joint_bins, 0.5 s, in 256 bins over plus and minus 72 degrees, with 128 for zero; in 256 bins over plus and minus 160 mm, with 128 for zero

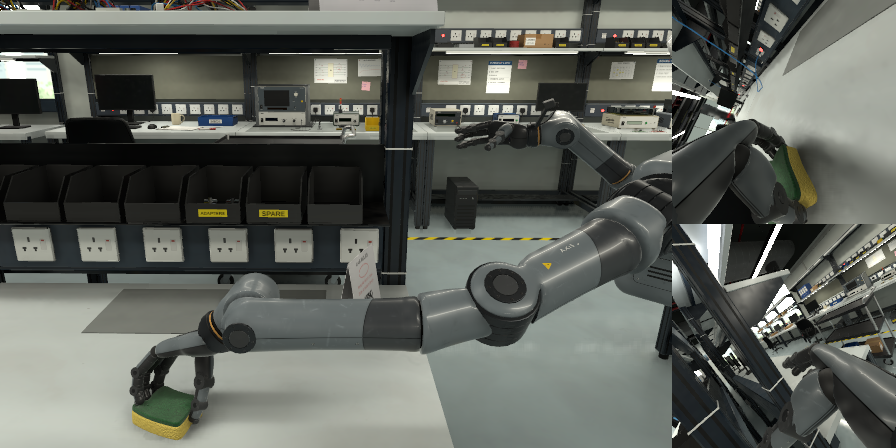R joints 27 58 -1 122 -120 47 -91, 559 -91 343, 36 89 -29, 93 -34 14, 96, tips 17 -13 122, 29 106 124, 6 107 125, -18 107 121. L joints 21 68 5 36 -121 41 147, 536 791 24, -4 39 -92, -94 -32 -10, 72, tips 16 -1 123, 27 -89 125, 6 -90 125, -16 -83 121. Torso joints 524. Camera -109 1066 526, 68 -67 -30, -70 -71 0

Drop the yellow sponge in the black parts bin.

128 128 128 128 128 128 128 255 128 128 128 128 128 128 128 128 128 128 128 128 116 131 135 129 139 127 119 152 128 128 128 128 128 128 128 128 128 128 128 128 128
